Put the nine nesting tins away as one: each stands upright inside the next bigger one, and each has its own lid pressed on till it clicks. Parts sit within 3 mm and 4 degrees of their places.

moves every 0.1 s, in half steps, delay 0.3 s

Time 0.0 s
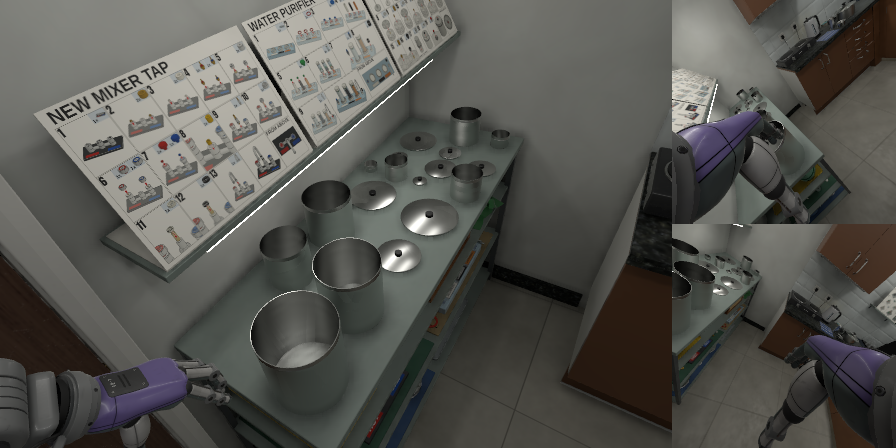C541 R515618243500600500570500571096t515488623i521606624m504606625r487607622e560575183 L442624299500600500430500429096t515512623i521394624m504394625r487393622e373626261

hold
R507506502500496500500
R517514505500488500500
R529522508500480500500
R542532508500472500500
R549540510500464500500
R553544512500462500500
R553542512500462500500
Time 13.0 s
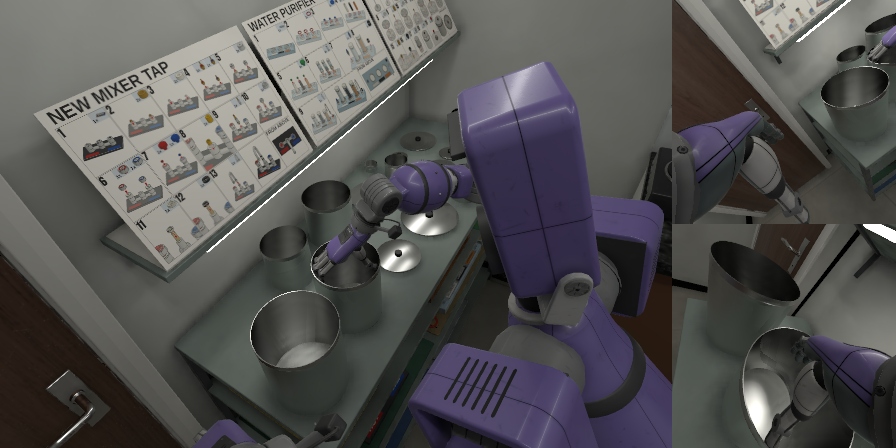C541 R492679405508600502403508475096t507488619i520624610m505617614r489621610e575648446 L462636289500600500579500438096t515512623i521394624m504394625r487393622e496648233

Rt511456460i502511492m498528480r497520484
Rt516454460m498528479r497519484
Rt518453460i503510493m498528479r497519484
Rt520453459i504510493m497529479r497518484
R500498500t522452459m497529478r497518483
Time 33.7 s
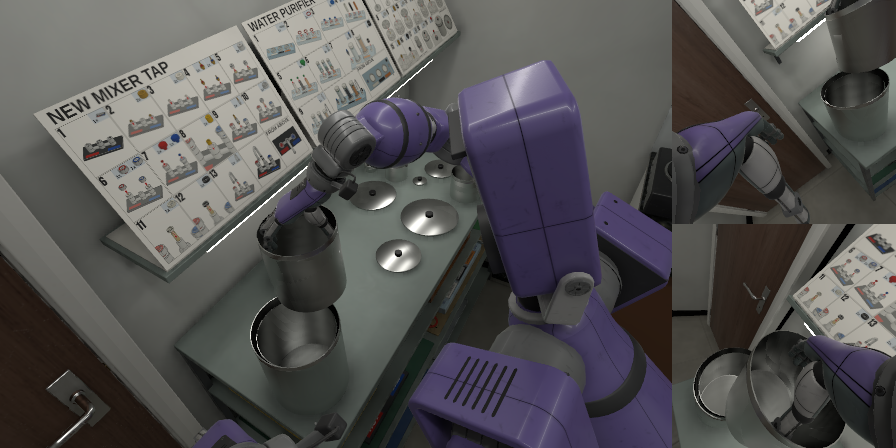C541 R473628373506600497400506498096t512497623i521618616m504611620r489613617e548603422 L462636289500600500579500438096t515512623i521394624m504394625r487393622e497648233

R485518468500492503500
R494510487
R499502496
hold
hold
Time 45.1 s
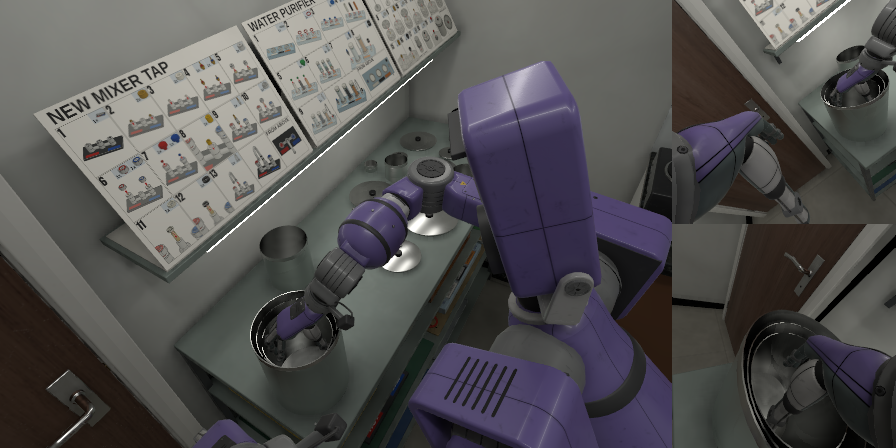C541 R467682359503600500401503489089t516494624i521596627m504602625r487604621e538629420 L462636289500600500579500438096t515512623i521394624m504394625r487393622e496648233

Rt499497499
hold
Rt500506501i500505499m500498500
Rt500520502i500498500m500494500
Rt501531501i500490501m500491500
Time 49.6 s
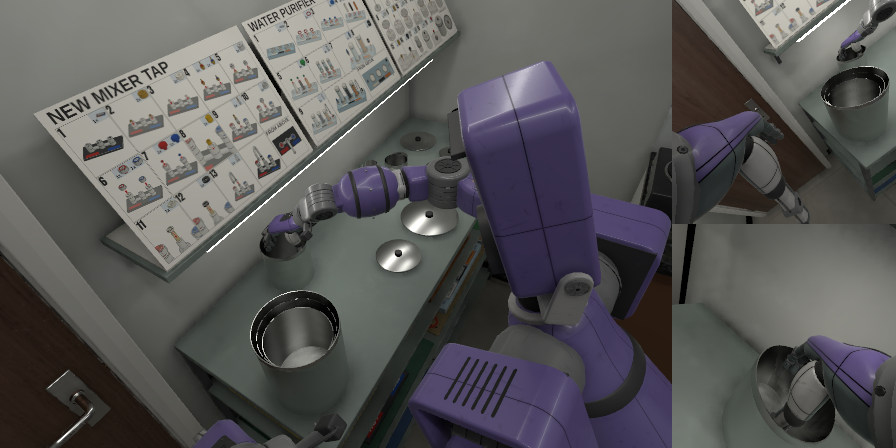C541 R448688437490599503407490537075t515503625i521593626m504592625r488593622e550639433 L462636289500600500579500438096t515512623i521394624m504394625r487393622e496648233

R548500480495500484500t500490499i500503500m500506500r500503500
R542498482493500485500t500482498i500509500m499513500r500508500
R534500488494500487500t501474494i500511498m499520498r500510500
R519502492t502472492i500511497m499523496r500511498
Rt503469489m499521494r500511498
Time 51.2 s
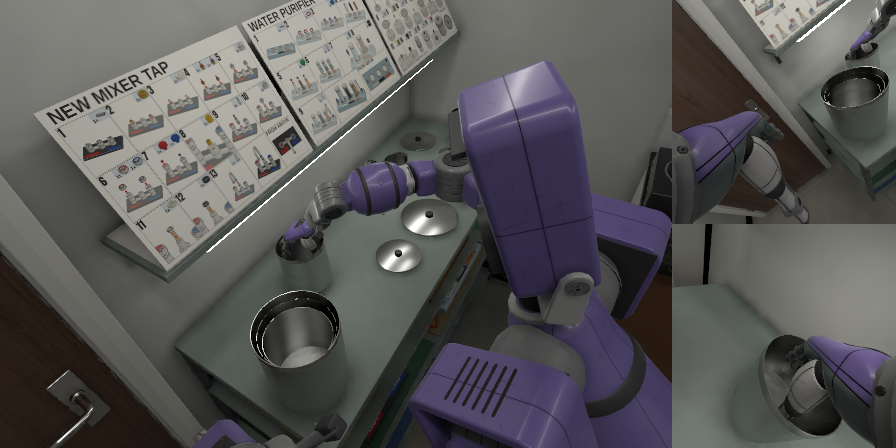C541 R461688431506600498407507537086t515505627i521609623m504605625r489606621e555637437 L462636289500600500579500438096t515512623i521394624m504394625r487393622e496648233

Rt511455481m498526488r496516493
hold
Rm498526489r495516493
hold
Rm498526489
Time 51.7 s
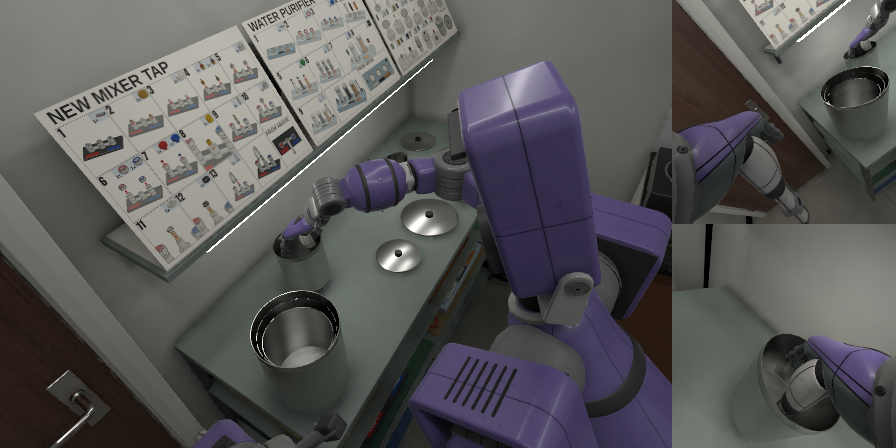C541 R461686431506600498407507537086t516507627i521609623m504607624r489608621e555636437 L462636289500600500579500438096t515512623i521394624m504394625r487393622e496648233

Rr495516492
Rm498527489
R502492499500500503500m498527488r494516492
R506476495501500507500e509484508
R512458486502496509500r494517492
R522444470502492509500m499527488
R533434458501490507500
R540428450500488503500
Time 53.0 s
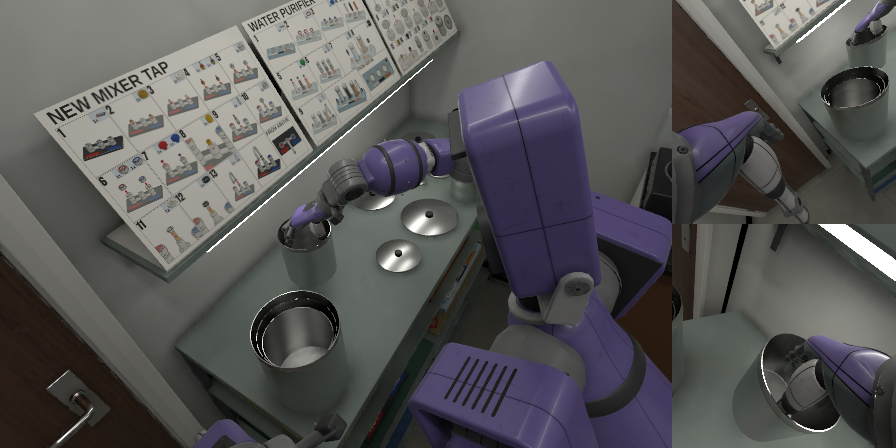C541 R473661417499600499403499525086t516508627i521609623m503608624r488609621e566624442 L462636289500600500579500438096t515512623i521394624m504394625r487393622e496648233

R529412446500486500500t507453481r494517492
R516418436499484498500t507453481m501526488e487448477
R496434424499484498500t507453481r494517492
R480450411500484500500t507452481
R468472405500484500500m502525488
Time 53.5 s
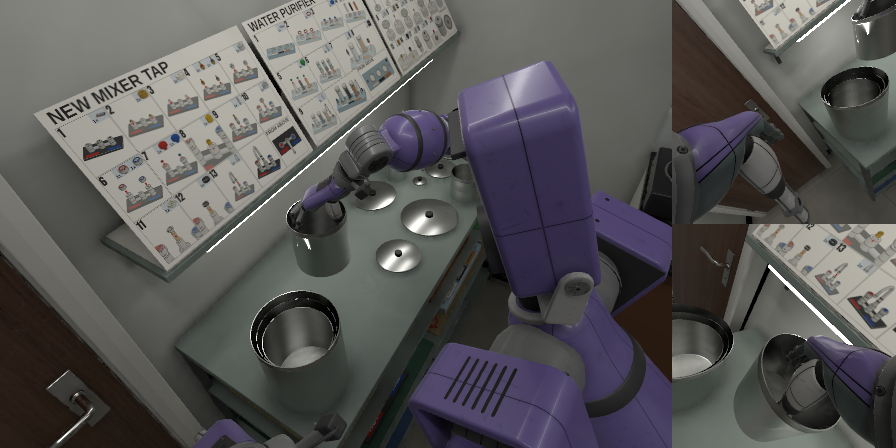C541 R482641404499600499401499513086t514508627i521609623m503610624r488610620e568612440 L462636289500600500579500438096t515512623i521394624m504394625r487393622e496648233

R464490401500482500500
R464504401500484500500t509453481
R467512406500486500500t510454481r493517492
R471518416498488501500t511454481r493516492
R478520433498490501500t511453481
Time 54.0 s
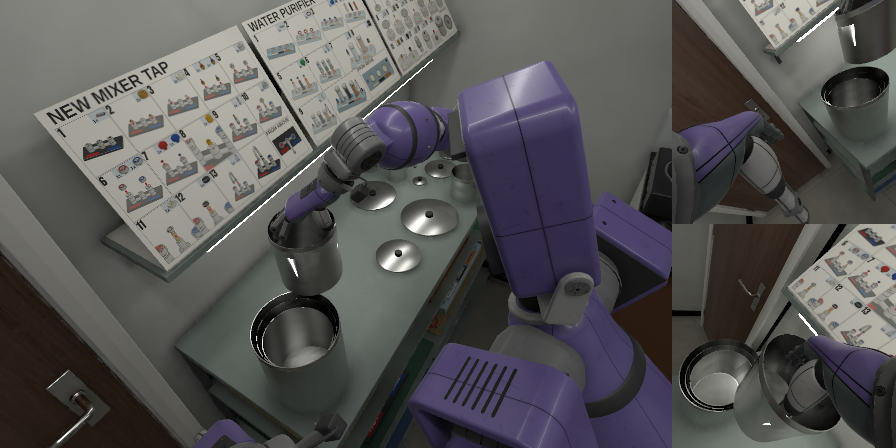C541 R475632379500600499400500497086t513508627i521609623m504608624r488610620e552605427 L462636289500600500579500438096t515512623i521394624m504394625r487393622e496648233

R484522451498492501500t511453480
R489518470t511453480r492516492
R496508488500498500500
R499500498t511452480m502526489
hold
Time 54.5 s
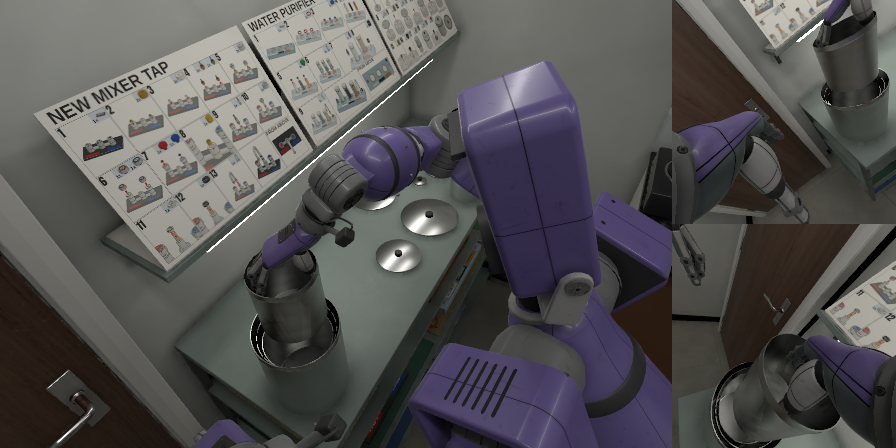C541 R469637361500600498401500488086t515508627i521609623m504609624r488610620e543607418 L462636289500600500579500438096t515512623i521394624m504394625r487393622e496648233

Rt511452480
Rt511453480
Rm502524489
Rt509453480
Rt508452480r491516493
Rm503524489
hold
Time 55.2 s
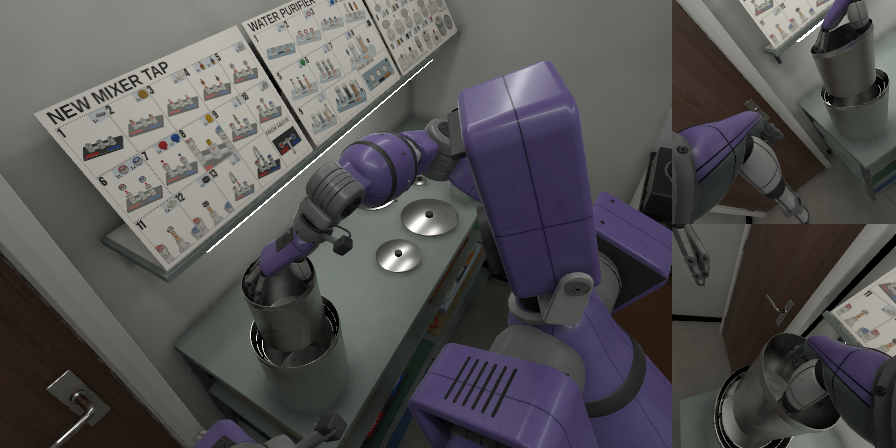C541 R468638360500600498401500487086t516508627i521609623m504610624r488610620e543607418 L462636289500600500579500438096t515512623i521394624m504394625r487393622e496648233

Rt507452480
Rm502523489
Rt505452481r492515492
Rt506452481m502523490
Rt506453481
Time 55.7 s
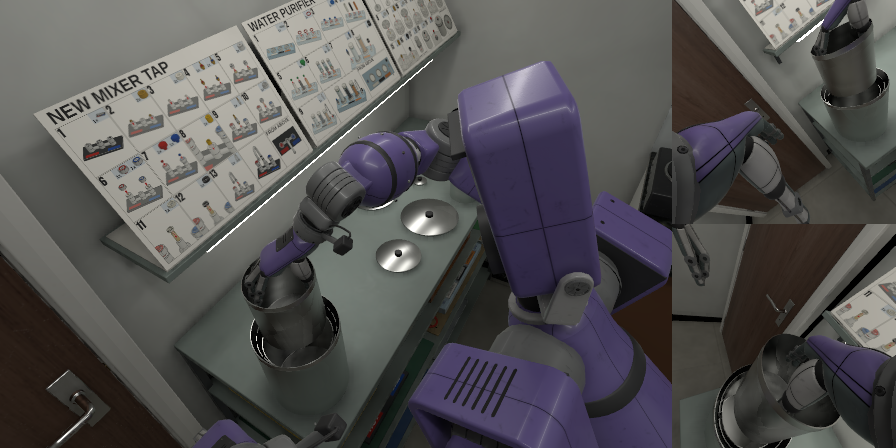C541 R468638360500600498401500488086t515508627i521609623m504610624r487610621e543607418 L462636289500600500579500438096t515512623i521394624m504394625r487393622e496648233

Rt507454481
Rt508454481m501524490r492516492
Rt509454481
hold
hold
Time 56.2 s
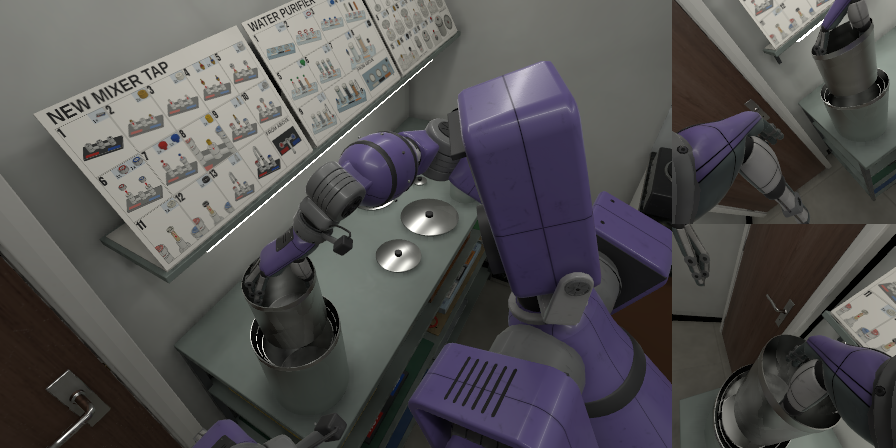C541 R468638360500600498401500488087t513507627i521609623m504609624r487609621e543607418 L462636289500600500579500438096t515512623i521394624m504394625r487393622e496648233

Rr493517492
hold
Rt510455481r494517492
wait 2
R502518499497500502500r494517491
R502538496494500505500t510454481
R502548499
R502548499496500501500t510454481
R500540497t510454481r495517491
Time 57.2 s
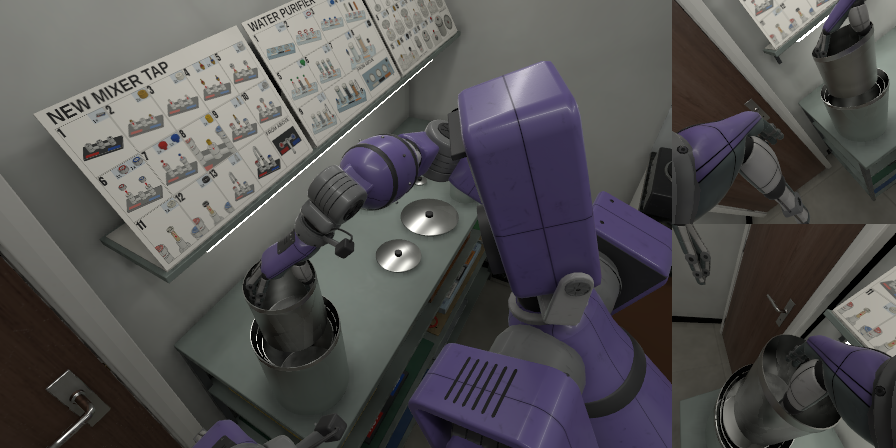C541 R468643359498600496401498488087t514507627i521609623m504609624r487609620e543610420 L462636289500600500579500438096t515512623i521394624m504394625r487393622e496648233

R500528500t511454481e502508506
R501516502r495518492
hold
Rm500523490
Rt510454480
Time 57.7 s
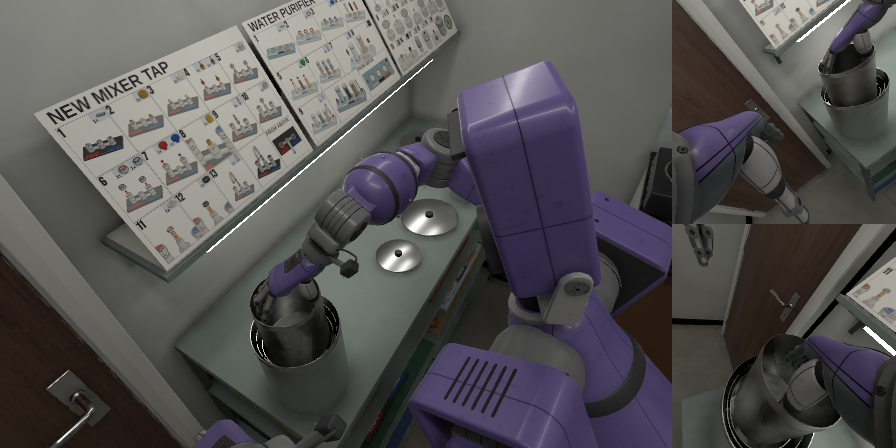C541 R469652359498600494401497488087t515508627i521609623m505609624r488609620e543614422 L462636289500600500579500438096t515512623i521394624m504394625r487393622e496648233

Rr494518491
R500508500t509454480m499523490
R500526500
R500550500t507454481
R499574498t508454481
R500592500t507454481m499523490
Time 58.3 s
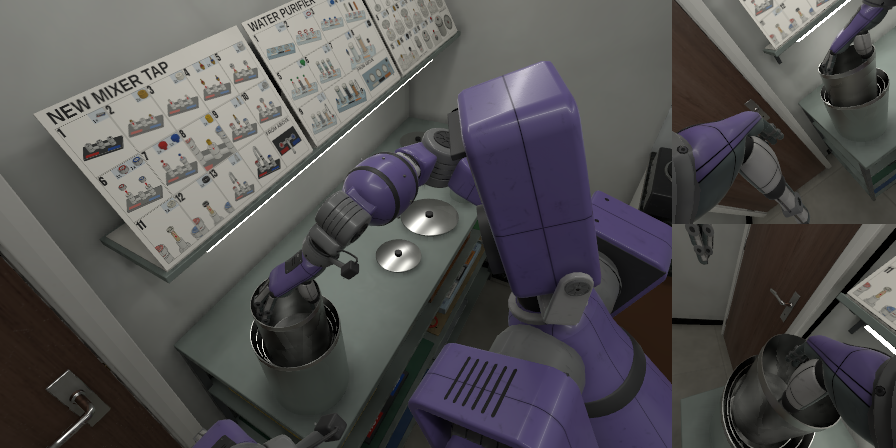C541 R469654359498600494401498488087t515507627i521609623m505609624r488609621e543616422 L462636289500600500579500438096t515512623i521394624m504394625r487393622e496648233

R500596500
R500588500
R502570499r495518491
R502548499
R500532500501500502500m499522490
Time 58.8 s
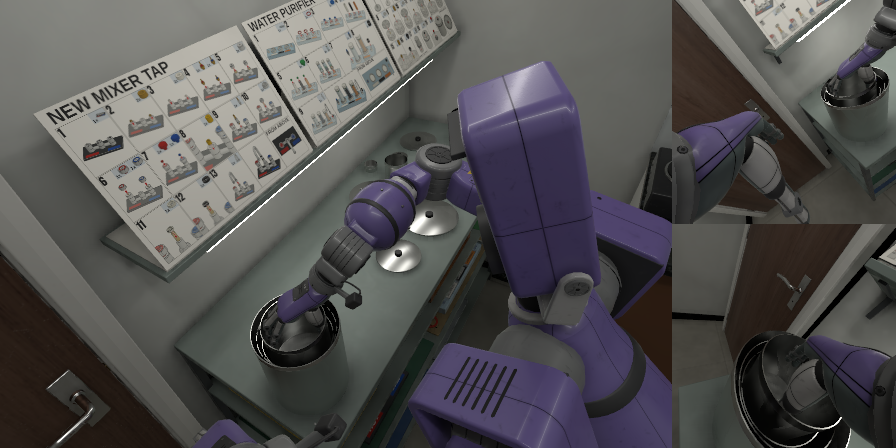C541 R468676359498600494401498488087t514507627i521609623m504609624r487609620e541628424 L462636289500600500579500438096t515512623i521394624m504394625r487393622e496648233

R497520500t503480495i500494502m499502499r499501499
R497510500503500500500t502487497i500488503m500492501r500491501
R497500500t502489497m500490501r500489501
R497500500504500502500r500494500
Rt500494498m500497500r500497500
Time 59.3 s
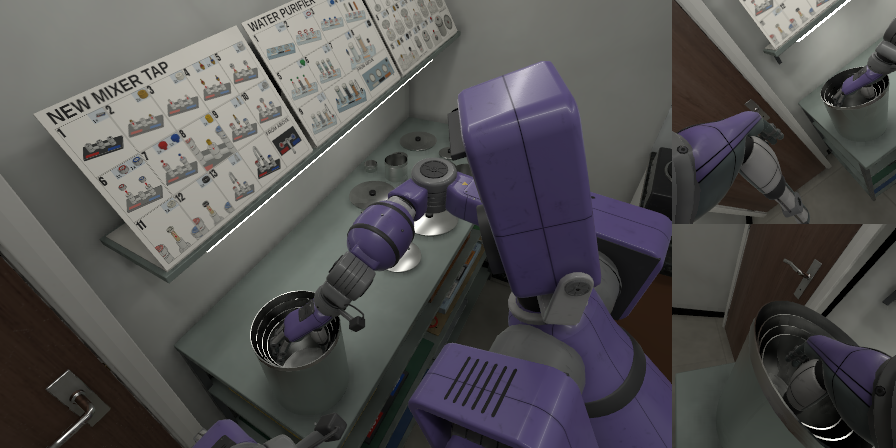C541 R468687359498600495401497488085t514506627i521605624m504606624r487607621e541633424 L462636289500600500579500438096t515512623i521394624m504394625r487393622e496648233

R497502500504500499500t500496499i500498500m500499500
R496500501504500499500t501510501i500489501m500496500
Rt501519500i500486501m500494500
R498502501503500500500t501512500i500492501m500496500
Rt500485498i500510499m500505500
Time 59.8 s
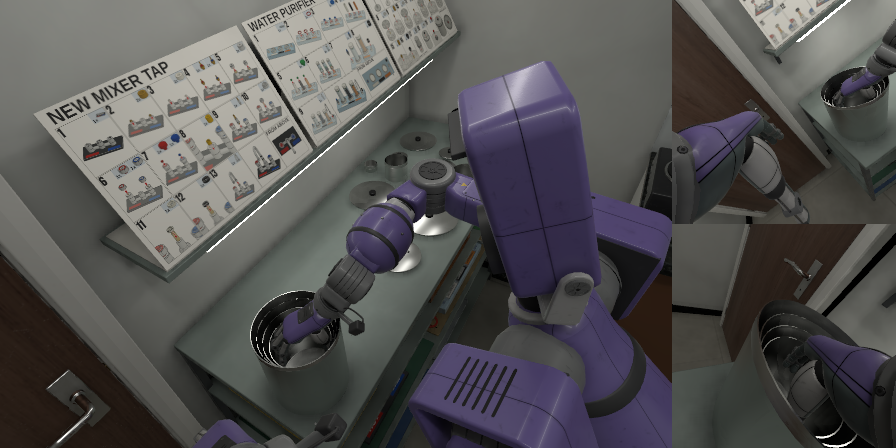C541 R467686359496600498401496488077t515503626i521595626m504595626r487596622e540632423 L462636289500600500579500438096t515512623i521394624m504394625r487393622e496648233

hold
hold
Rt500492498
Rt500492498i500502499m499501499r500500499
Rt500498499i500496500m500496499r500495500
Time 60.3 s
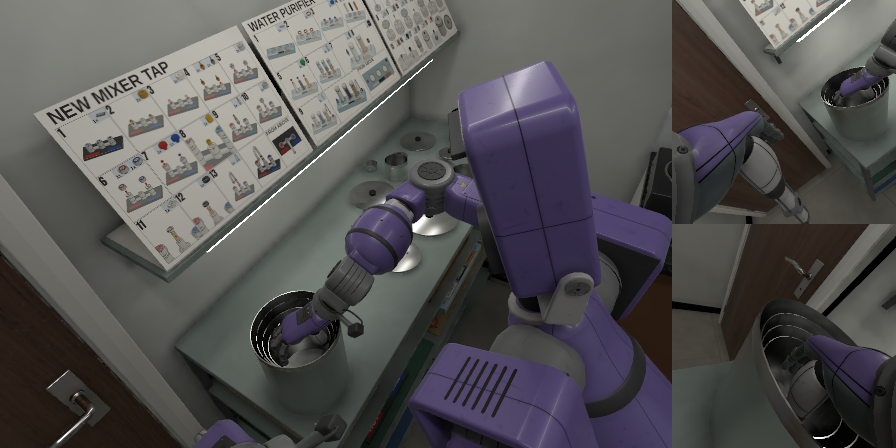C541 R467687359496600500401496487076t515504626i521596626m504595626r487596622e539632422 L462636289500600500579500438096t515512623i521394624m504394625r487393622e496648233

R500498500t500500499i500491500m500496499r500495500
R498496501t500501499i500495500m500496500r500494500
R497494500i500496500
Rt500506500i500497500m500497500
Rt501519499i500489500m500494499
Rt500499500i500499500m500501500
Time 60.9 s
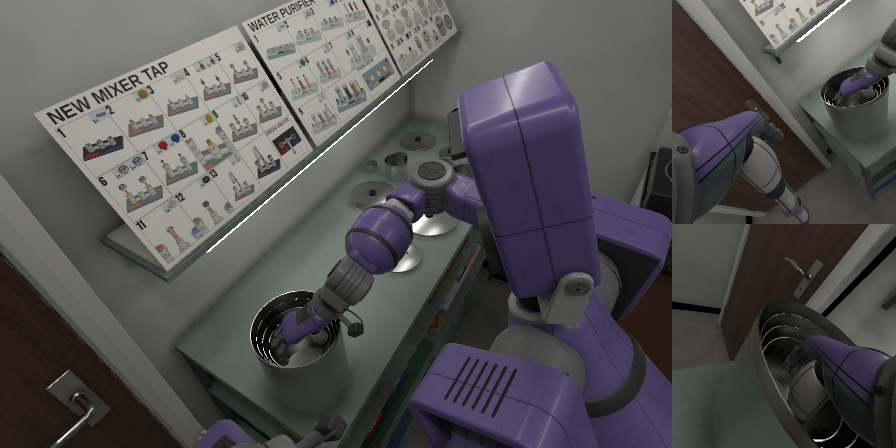C541 R466686359496600500401496488068t515506624i521590626m504588625r487589621e539632422 L462636289500600500579500438096t515512623i521394624m504394625r487393622e496648233

hold
hold
R500480500
R498456501t500498500
R498430501
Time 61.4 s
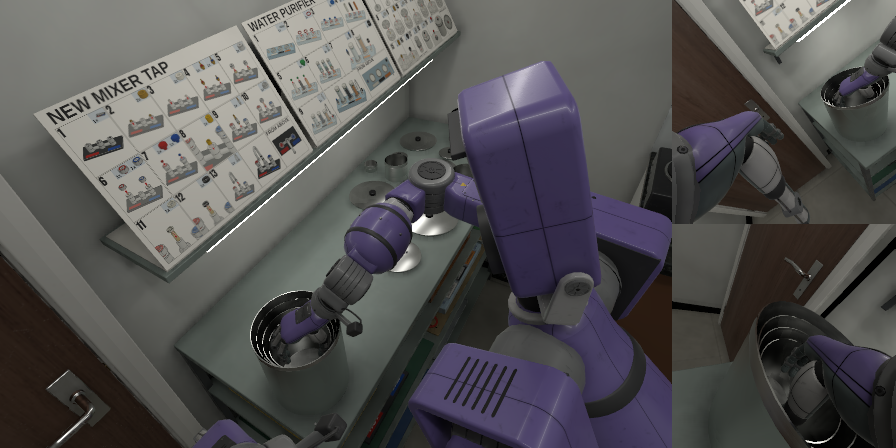C541 R466686359496600500401496488065t515508624i521587626m504587625r487589621e539632422 L462636289500600500579500438096t515512623i521394624m504394625r487393622e496648233

R500414500
R500402500
R502404503500502500500
R512418518500508500500
R524442540500516500500
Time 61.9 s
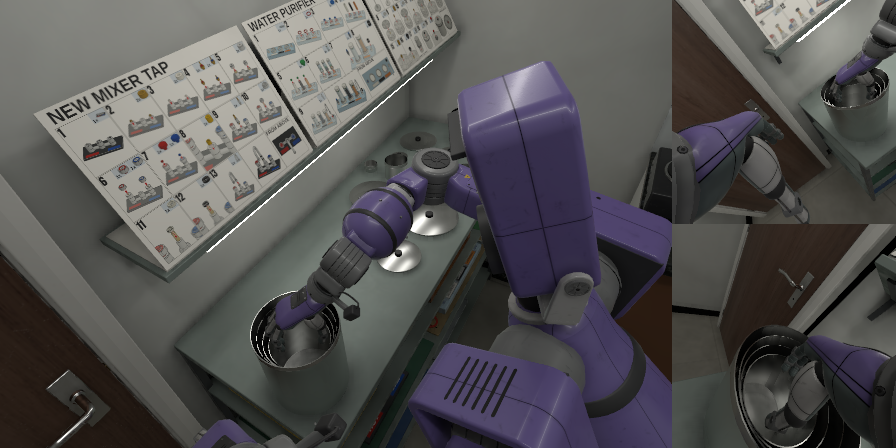C541 R466666360496600500401496488067t515506624i521587626m504588625r487589621e541621422 L462636289500600500579500438096t515512623i521394624m504394625r487393622e496648233

R538466564500526500500
R549480584500534500500
R552496589500536500500
R552508589502536499500
R551522587500534497500
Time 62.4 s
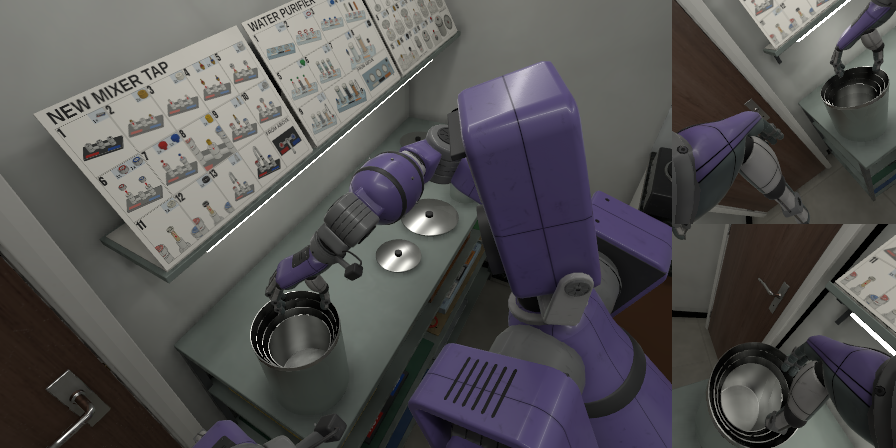C541 R473652370496600500400496503067t515506624i521588626m504588625r487589621e550613429 L462636289500600500579500438096t515512623i521394624m504394625r487393622e496648233

R551532587500534497500e560510540
R551542587500534500500e559516535
R549548584500534500500e556522532
R549550581500532497500e556522529
R549550581502532499500e557526526
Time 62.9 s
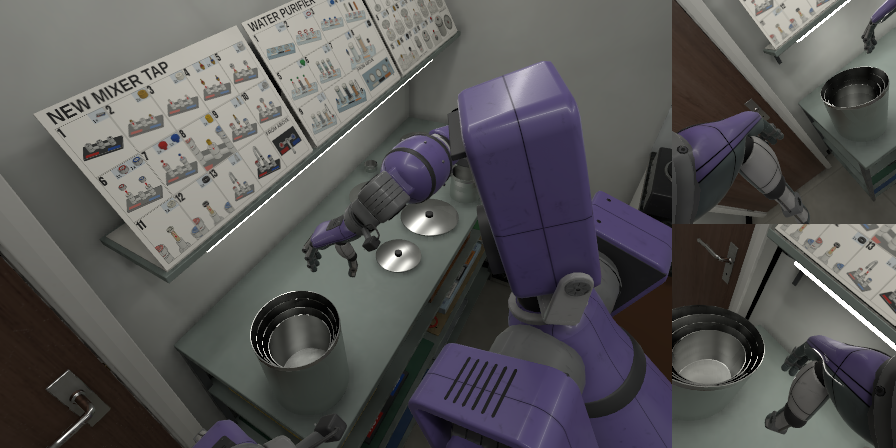C541 R488658397496600502408495538067t515506624i521588626m504588625r487589621e567615441 L462636289500600500579500438096t515512623i521394624m504394625r487393622e496648233

R549548581502534499500
R549548581500534500500
R548548580500532500500
R549550581502532499500
R549550581502532499500
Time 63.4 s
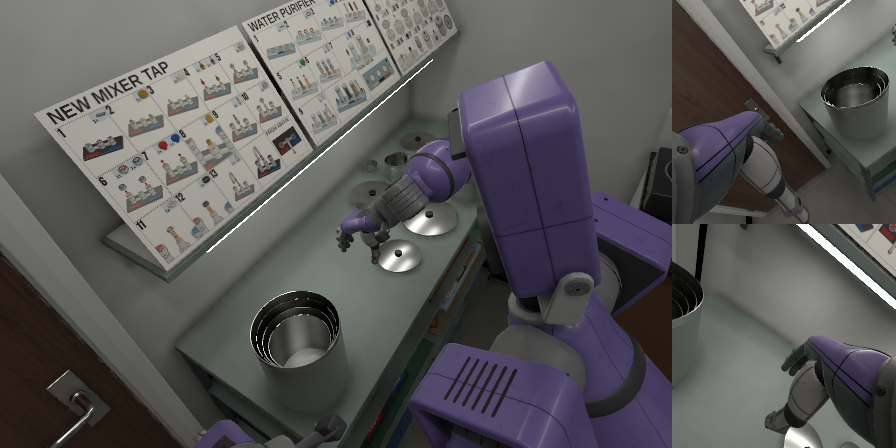C541 R500670417497600503422496563067t515506624i521588626m504588625r487589621e583623448 L462636289500600500579500438096t515512623i521394624m504394625r487393622e496648233

R548548580500532500500
R544546575500530500500e547518504
R541542567502528499500
R531530552502522499500
R523524538500516500500
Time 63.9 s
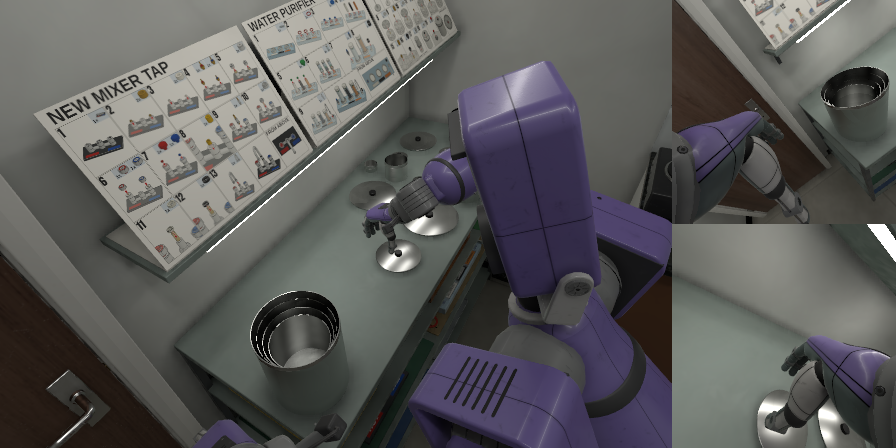C541 R514684439498600503445496583067t515506624i521588626m504588625r487589621e598631450 L462636289500600500579500438096t515512623i521394624m504394625r487393622e497648233

R509510518
hold
R500500500
hold
hold
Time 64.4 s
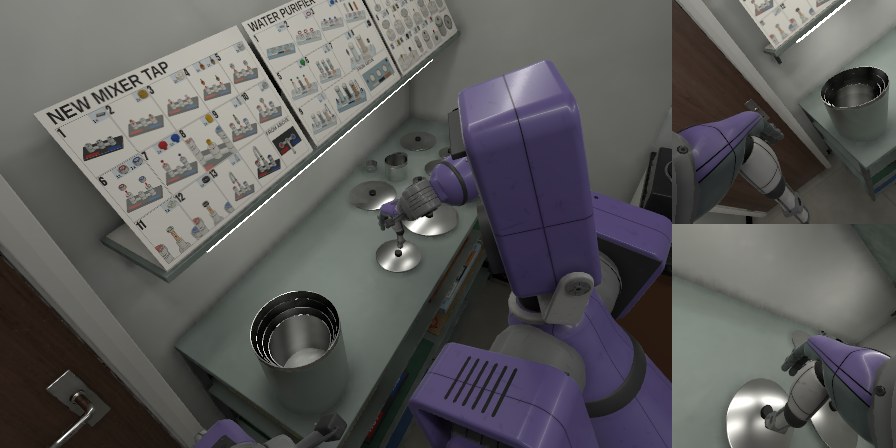C541 R520690450498600504458496590067t515506624i521588626m504588625r487589621e603633451 L462636289500600500579500438096t515512623i521394624m504394625r487393622e497648233

Rt500498500i500503500m500501500r500498500
Rt500492500i501509500m500505500r500484496
Rt500487500i502511500m501512500r501459478
Rt500485499i503514499m502515500r502458459
Rm502512500r503473456
Ri501505499r502492472
hold
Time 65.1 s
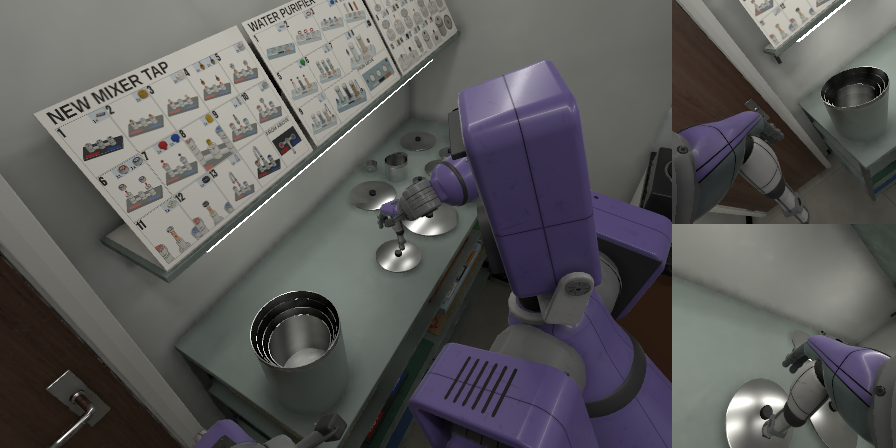C541 R520690450498600504457496590093t515492624i523601625m505600626r489548598e603633451 L462636289500600500579500438096t515512623i521394624m504394625r487393622e497648233

Rr500500494
hold
B501498500
B502494500
B503489501
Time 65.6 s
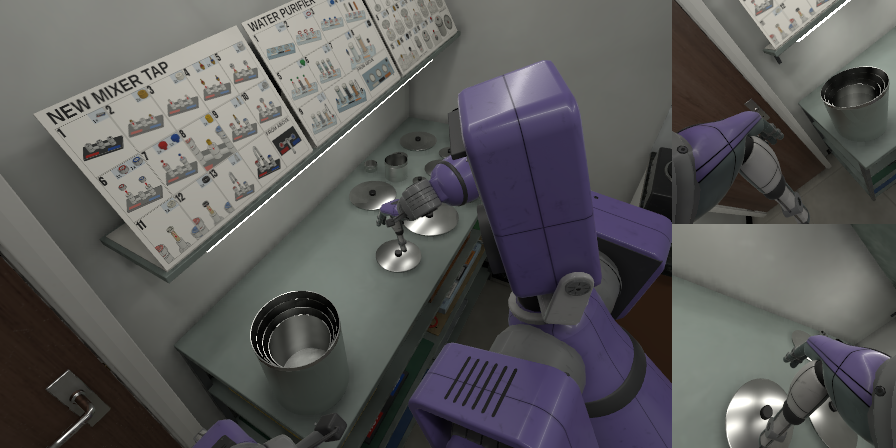C541 R520690450498600504457496590096t515488623i524606624m506606626r490540567e603633451 L462636289500600500579500438096t515512623i521394624m504394625r487393622e497648233

B505484501
B507480501
B508477501
B509473502
B509470502
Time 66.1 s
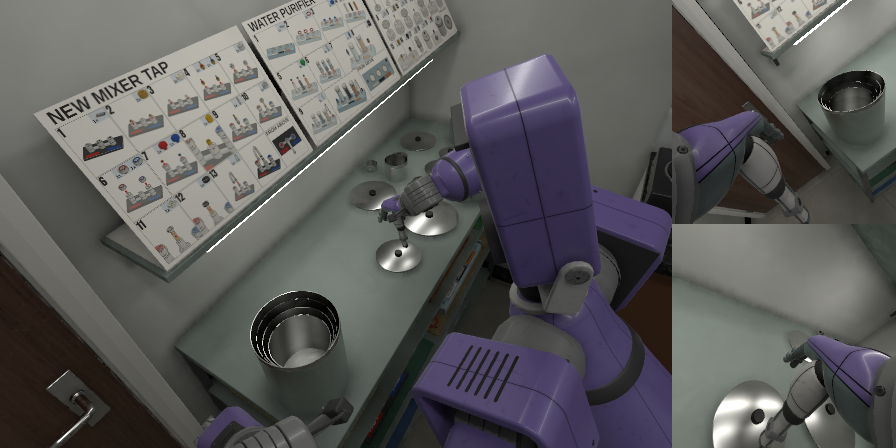C541 R522690456498600504457496590096t515488623i524606624m506606626r490540566e605633457 L465636295500600500579500439096t515512623i521394624m504394625r487393622e499648239

B510468502
B511466502
B512464502
B512464502
B512464502
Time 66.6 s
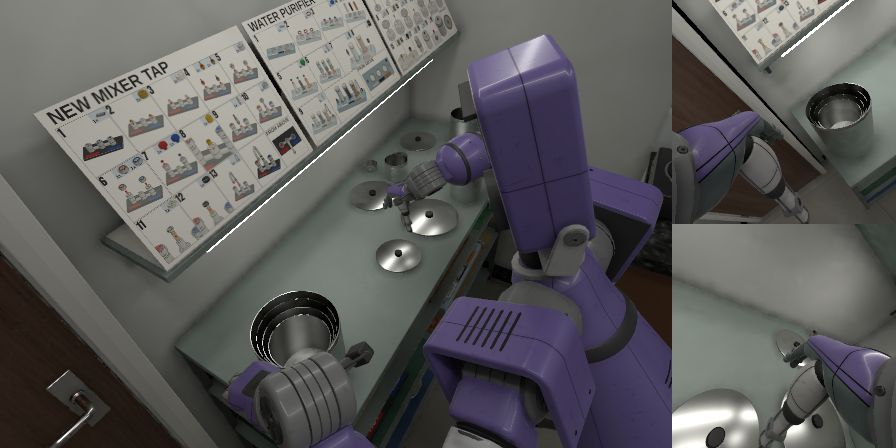C541 R528690474498600504456496590096t515488623i524606624m506606626r490540566e610633474 L472636312500600500579500439096t515512623i521394624m504394625r487393622e506648255

B512463502
B511464502
B511464502
B511466502
B510470501
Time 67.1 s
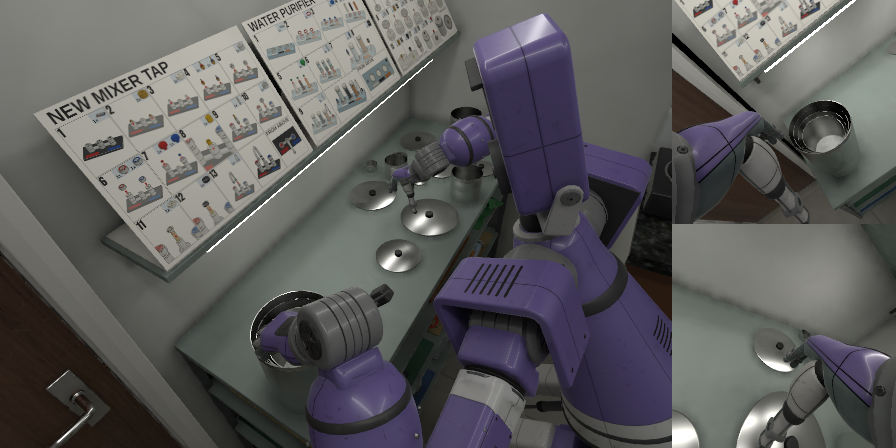C541 R533690492498600504456496590096t515488623i524606624m506606626r490540566e616633494 L478636330500600500580500440096t515512623i521394624m504394625r487393622e514648274

B509472501
B508475501
B507478501
B506482501
B504487501
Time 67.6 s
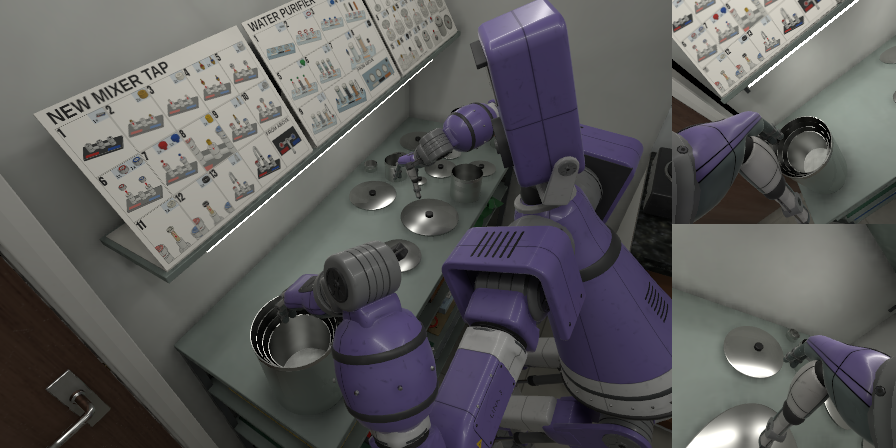C541 R538690508498600504455496589096t515488623i524606624m506606626r490540566e621633510 L484636346500600500580500440096t515512623i521394624m504394625r487393622e520648290

B503491501
hold
hold
hold
hold
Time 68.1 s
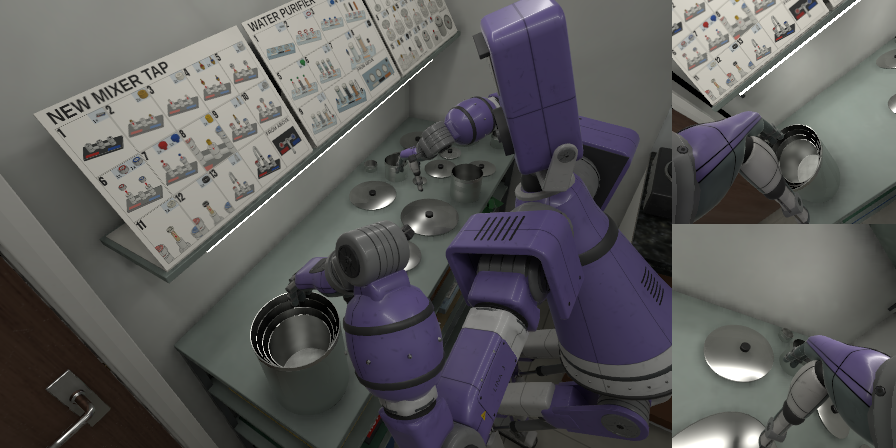C541 R540690514498600504455496589096t515488623i524606624m506606626r490540566e623633517 L487636352500600500580500440096t515512623i521394624m504394625r487393622e522648296

hold
R501500502t500502501
R505494509500506500500t500510501i500494501m500494499
R511492517500512500500t500512501i500488501m500489499
R516500526501514502500t500512501i500488501m500488500
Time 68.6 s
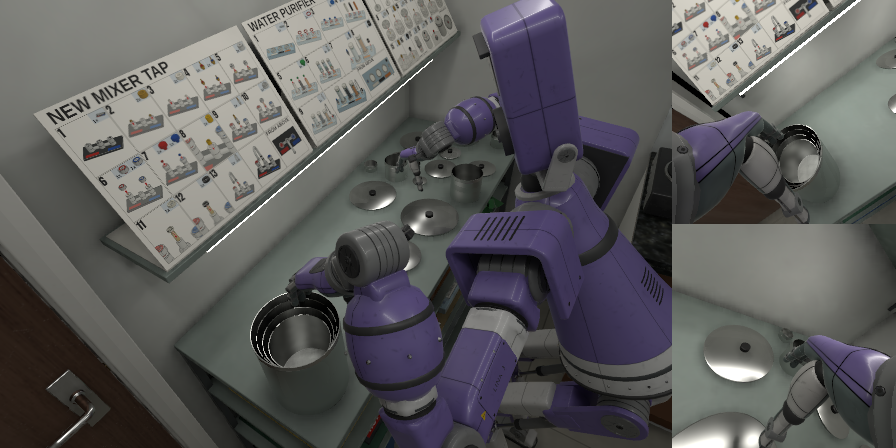C541 R540690514498600504455496589096t515489623i524606624m506606626r490540566e623633517 L487636352500600500580500440096t515512623i521394624m504394625r487393622e522648296

R519508531503516500500i500489500m500487501
R519514531502518499500i500489500m500487500
R521516529501520502500i500490500m500488500
R521514529501520502500t500502498i500489500m500488500
R519510531503518500500t500507499i500489500m500488500
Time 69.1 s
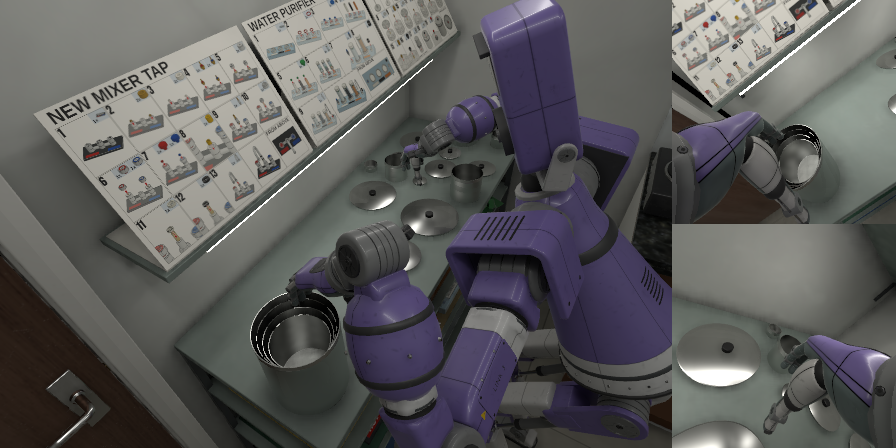C541 R544691521499600505468495595068t515504626i524587626m506587626r490540566e625634517 L487636352500600500580500440096t515512623i521394624m504394625r487393622e522648296

R519510533503518500500t500509500i500488500m500488500
R517512535502518499500t500511500i500494500m500495500
R515514534502518499500t500511500i500494500m500496500
R512516534503518500500t500511500
R509522531503514500500t500501500
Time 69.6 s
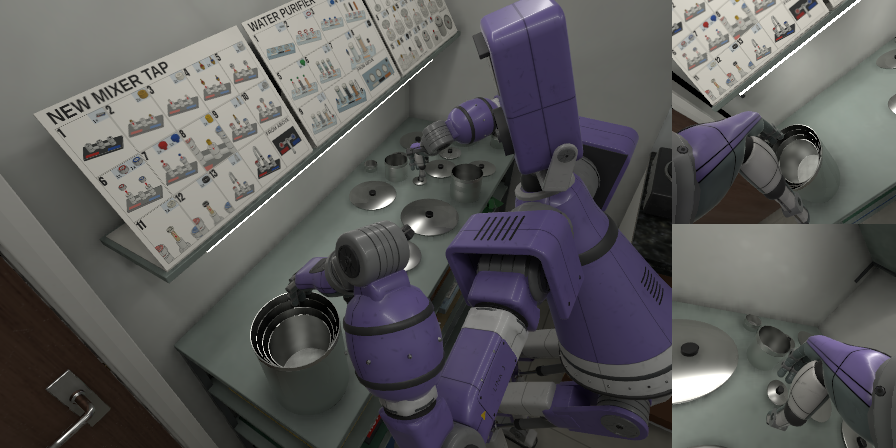C541 R550694530499600506485493599042t515513625i524570626m506569625r490540566e627635517 L487636352500600500580500440096t515512623i521394624m504394625r487393622e522648296

R509526524500512500500t501509498i499494498m500494498r500500498
R506516513t500503500i500500499m500499500r500500499
R501506504t500504500i500499500m500499500
Rt501511498i500496500m500496499r500501499
Rt500502500i500501500m500501500r500500501
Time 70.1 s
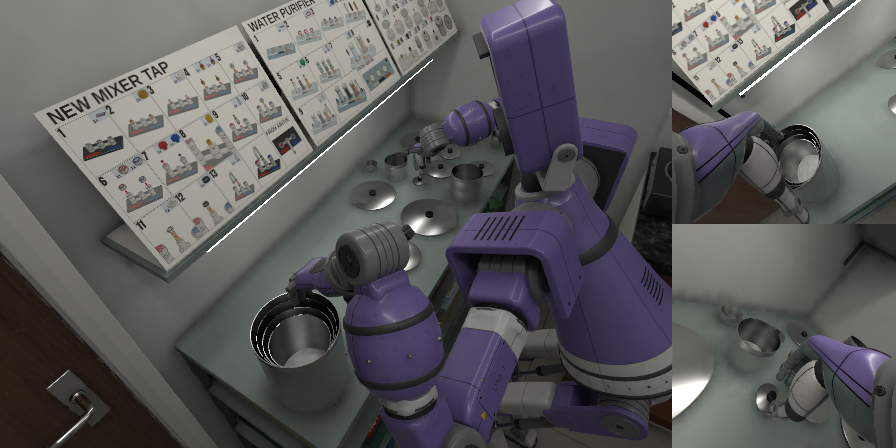C541 R552699537500600507498493600024t515525624i523564624m506564624r490540565e627637517 L486636352500600500580500440096t515512623i521394624m504394625r487393622e522648296

Rm500503501r500500501
R499512498i500504501m500504501
R498524497t500501500i500499500m500498500
R499528498t500505500i500496500m500495500
R500524500i500495500m500495500
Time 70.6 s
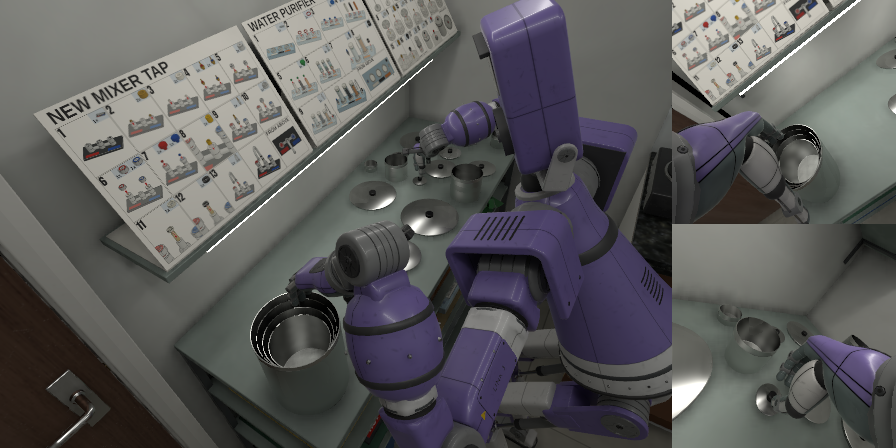C541 R552701537500600507498493600024t515528624i524566625m506567625r490540566e626638517 L487636352500600500580500440096t515512623i521394624m504394625r487393622e522648296

R500516500t500504500i500496500m500495500e493496501
Rt500504500i500496500m500495500e496492501
Ri500495500m500495500
Rt500504500m500497500
Rt500499500i500495500m500500499
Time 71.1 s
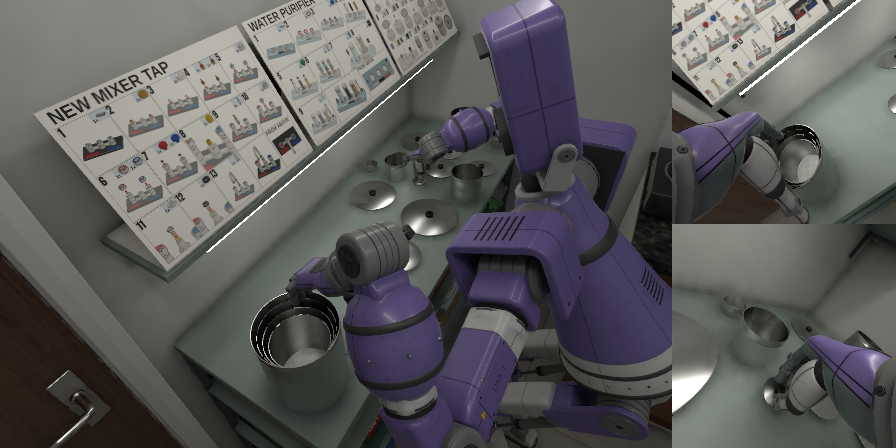C541 R551705537500600507498493600012t515533624i524560625m506559625r490540566e625639517 L487636351500600500580500440096t515512623i521394624m504394625r487393622e522648296

Rt500504499i500499500m500497499
Rt501508498i499498499m500495498r500500498
Rt501509497r500500497
R500498500t501509497i499496498m499494498r500500497
R501478502r500500497
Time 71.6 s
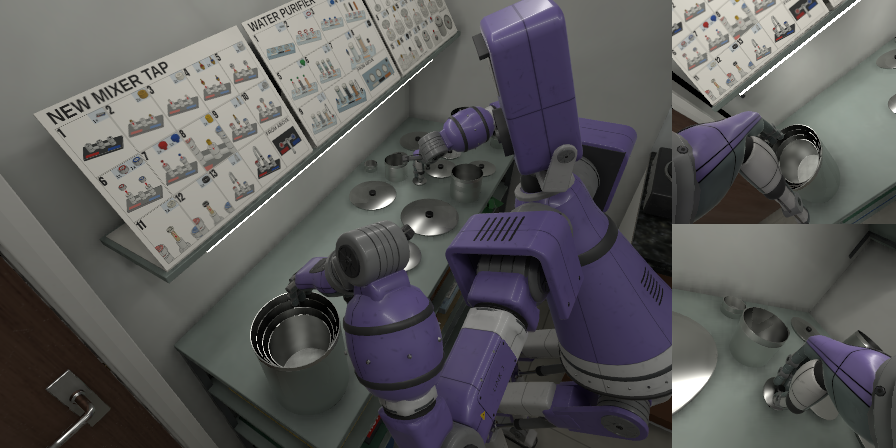C541 R552705537500600507498493600008t515534624i524558626m507558626r490540566e625639517 L487636352500600500580500440096t515512623i521394624m504394625r487393622e522648296

R503454508t500508498r500500497
R518448529503494500500r500500497
R528452554502488499500
R520468583500484500500m500496498r500501497
R500484600498482501500
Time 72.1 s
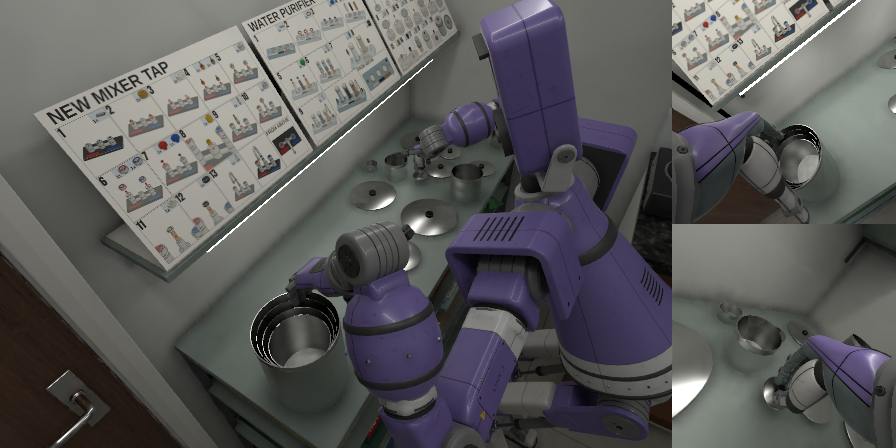C541 R554697541500600508494492599007t516535624i524557625m506557626r490540560e629636517 L486636351500600500580500440096t515512623i521394624m504394625r487393622e522648296

R473488601500482500500t500510497m500495498r500501498
R447488594501482502500t500511497i499495499r500501499
R425498583501482502500t500512496m500494497r500501499
R413512564503482500500r500501499e404504502
R400518541503480500500i499494498r500501499e392510496
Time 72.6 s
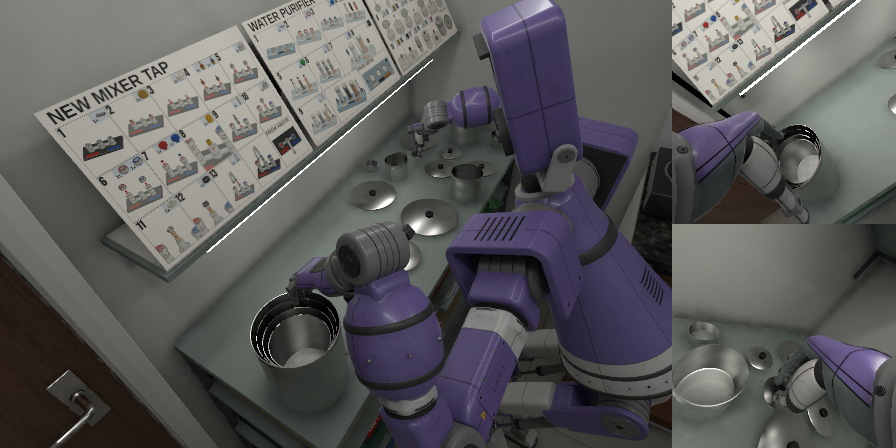C541 R550692564499600507480493598007t516535624i524558625m506557626r490542557e628635517 L487636352500600500580500440096t515512623i521394624m504394625r487393622e522648296

R393514516501480502500e398512487
R396496485501478502500
R409478465503478500500
R430478461501484502500
R454490468501488502500
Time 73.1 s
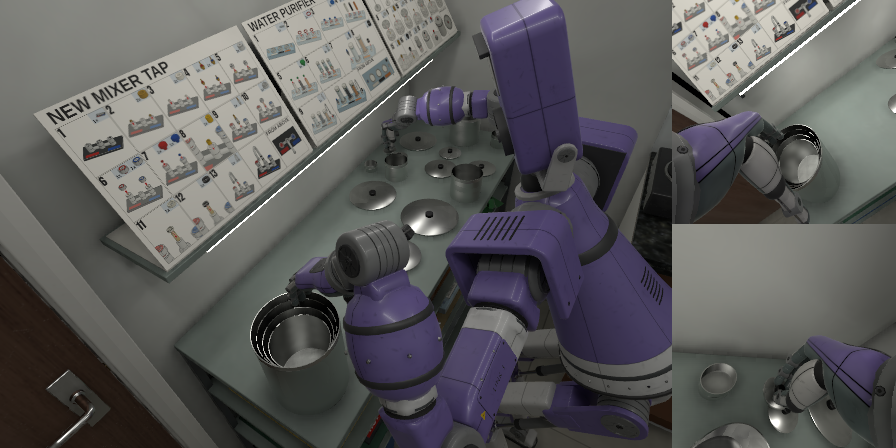C541 R524694573498600506462493592006t516536624i524557626m506557625r490543556e603637515 L486636352500600500580500440096t515512623i521394624m504394625r487393622e522648296

R478496482
hold
hold
hold
R493514491
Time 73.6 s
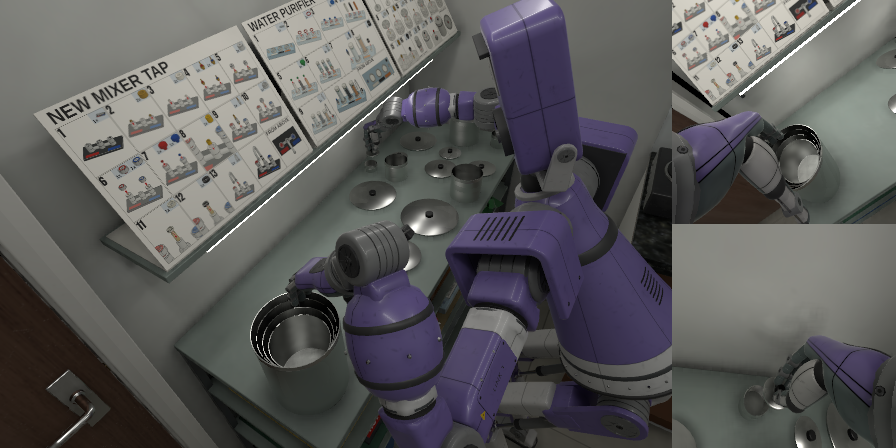C541 R513691566496600507453492588006t516536624i524557626m506557625r490543556e596636513 L487636352500600500580500440096t515512623i521394624m504394625r487393622e522648296

R485528481
R486534483
R493532491
R498528497
R500522500
R502520499t499511497m500494498
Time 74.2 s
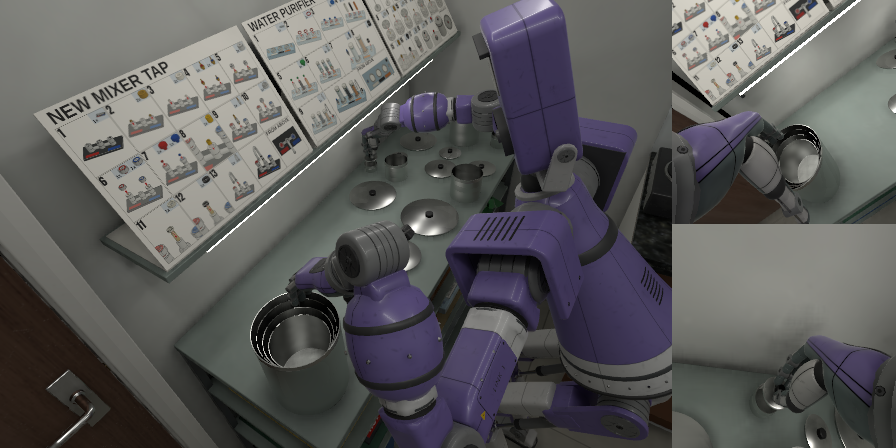C541 R511697563497600507453492588006t516536624i524557626m506557625r490543556e594639512 L486636351500600500580500440096t515512623i521394624m504394625r487393622e522648296

R502520499
hold
R500518500
hold
hold
